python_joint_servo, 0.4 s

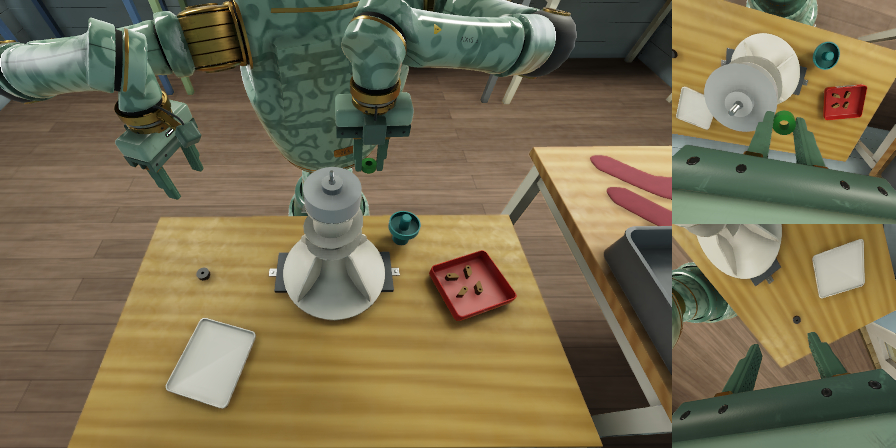R joints 119 92 -91 140 -121 132 -47, 277 -359 388, -2 0 -100, 76 -65 -2, 60. L joints 104 3 -79 97 144 -128 120, 377 -48 406, 0 2 -100, 36 93 2, 26. Torso joints 334. Base. Camera 743 -247 794, -55 20 -81, 36 93 -1
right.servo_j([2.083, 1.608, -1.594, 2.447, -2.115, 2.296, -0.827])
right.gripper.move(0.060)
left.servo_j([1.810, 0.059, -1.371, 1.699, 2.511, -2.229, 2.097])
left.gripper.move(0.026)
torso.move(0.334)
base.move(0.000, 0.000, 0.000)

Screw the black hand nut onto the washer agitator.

right.servo_j([1.906, 1.757, -1.756, 2.482, -2.228, 1.993, -1.097])
left.servo_j([1.852, -0.159, -1.367, 1.447, 2.495, -2.224, 2.064])
left.gripper.move(0.017)
